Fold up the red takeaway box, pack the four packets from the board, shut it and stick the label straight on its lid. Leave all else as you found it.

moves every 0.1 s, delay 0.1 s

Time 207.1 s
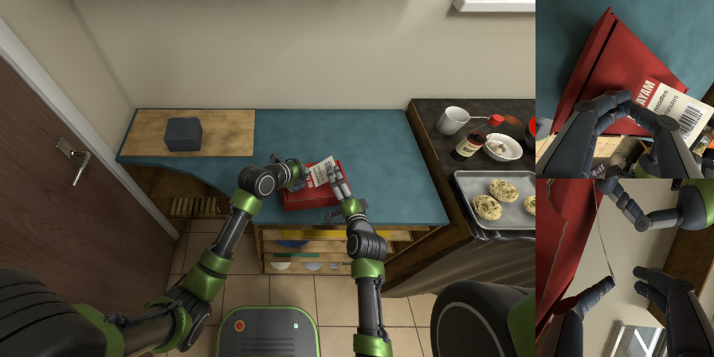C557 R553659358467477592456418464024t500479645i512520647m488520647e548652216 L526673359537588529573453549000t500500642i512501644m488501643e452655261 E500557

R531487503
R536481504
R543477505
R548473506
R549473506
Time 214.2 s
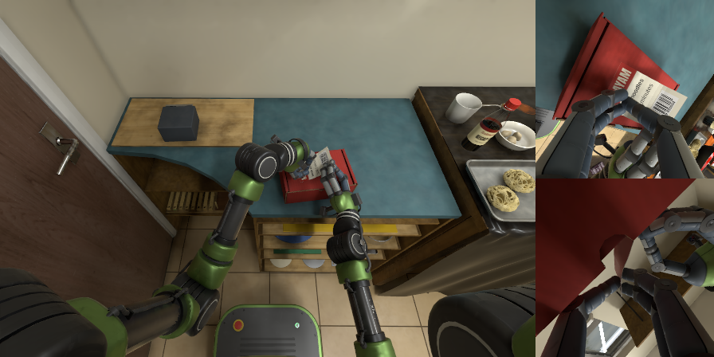C557 R544648357469475592424448461000t500487644i512502645m488500645e558651213 L527653358537588529573453549000t500505645i512496647m488495646e456653268 E500557

hold
hold
hold
hold
hold
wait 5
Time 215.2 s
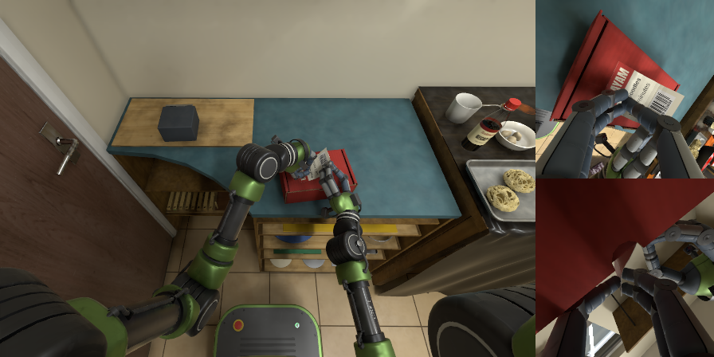C557 R543649356468476592421453460000t500487644i512502645m488500645e558651213 L527653358537588529573453549000t500505645i512496647m488495646e456653267 E500557

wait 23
L500504499
L501510499
L501513499
L500513499
L500512499
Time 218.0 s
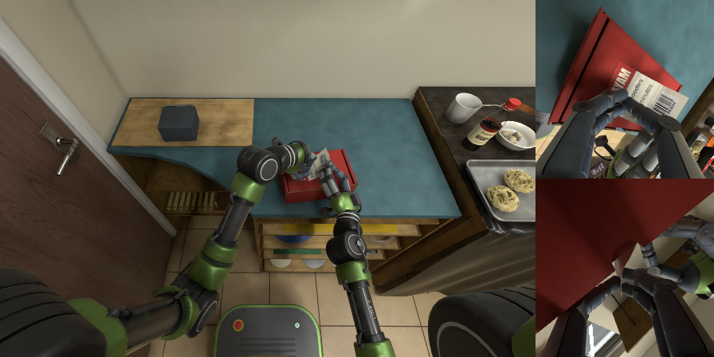C557 R543649356468476592421453460000t500487644i512502645m488500645e558651213 L527656358537588529573453549000t500505645i512496647m488495646e455654266 E500557

L499510499
L500510499
L500510499t500498499
R500500500
hold
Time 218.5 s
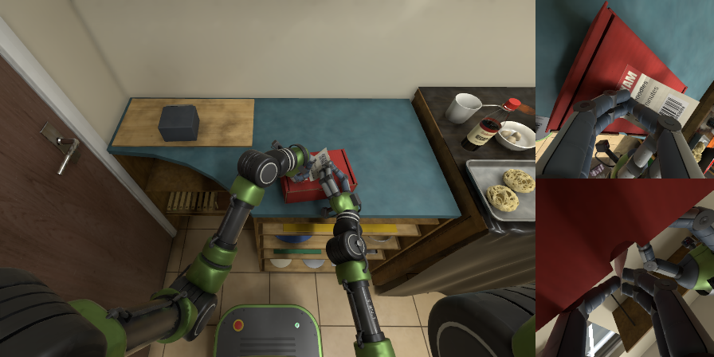C557 R543649357468476592421453460000t500487644i512502645m488500645e559651213 L527658359537588530573452549000t500506645i512499645m488498645e455654266 E500557

hold
Rt500504498i500498499m500496498 L501508500t500497499i500498501
R500499500t500501500i500499500m500499500
R501498500t500499500i500501500m500501500
R501497500t500498500i500502500m500502500
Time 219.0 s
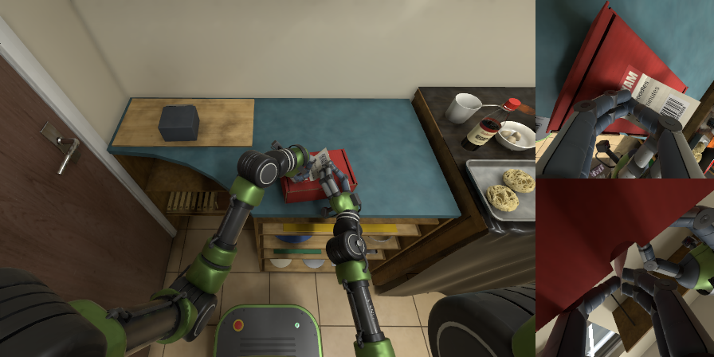C557 R543649357468476592421453460000t500487644i512502645m488500646e559651213 L527658359537588530573452549000t500506645i512500645m488499644e455654266 E500557

R503497501t500496500i500504500m500504500 Lt500498498
R505496501500501502500t500495500i500505500m500505500 Li500497501
R507496501500501504500t500488501i500514501m500517501 Lt500498499m500497502
R509495501500501505500t500487501i500514501m500516501
R511495501500500507500t500487501m500513501 L500507500i500496502m500496502
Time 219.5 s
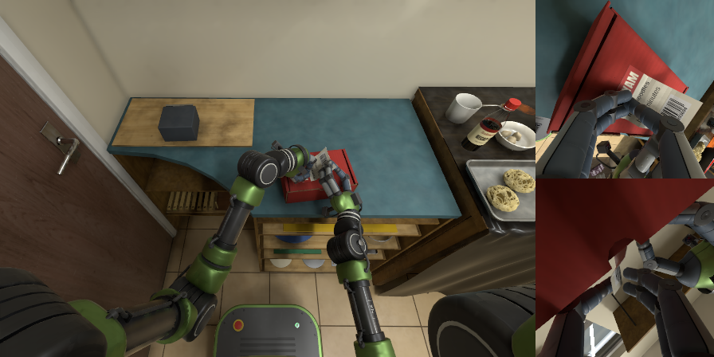C557 R544648357469476592422451461014t500479644i512511646m488510646e558651213 L528658358538588530573452549000t500508645i512501644m488501644e455654266 E500557

R512495501499500508500t500490501
R513496501498500511500t500501500m500503500
R513495501498500512500t500507500
R509496501499500510500t500510500i500501500
Li500495502m500495502
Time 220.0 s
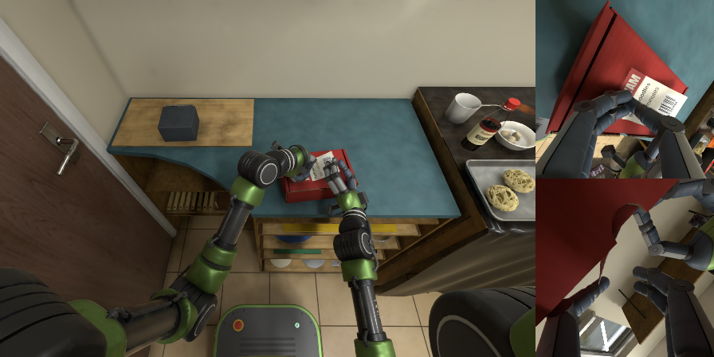C557 R549646357472474592429441462029t500474645i512519646m488519646e555651213 L527658359538588530573452549000t500508645i512501644m488501643e455654266 E500557

Lt500498499
hold
R500500500
hold
R500500500
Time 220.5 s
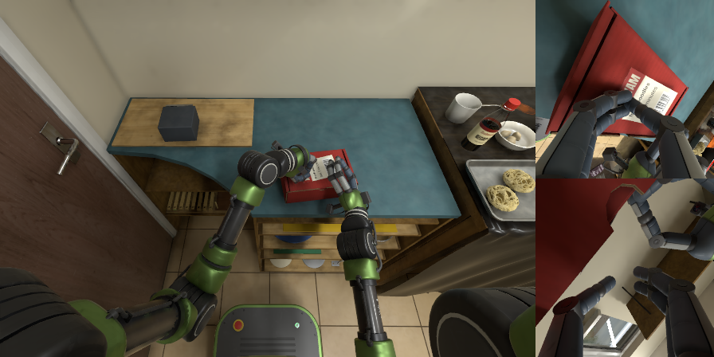C557 R550646358473473592431438462024t500479645i512520646m488520646e555651213 L527658359538588530573452549000t500508645i512501643m488501643e455654266 E500557

R501500500500500501500t500495500i500505500m500505500 L500505500
R507498501499500507500t500487500i500513500m500513500 L501497500
R514496502498500514500t500479500i500521500m500521500 L502489504
R520493503497500519500t500477500i500524500m500524500 L502487516i500495502
R523491503497500521500i500517500 L501490527
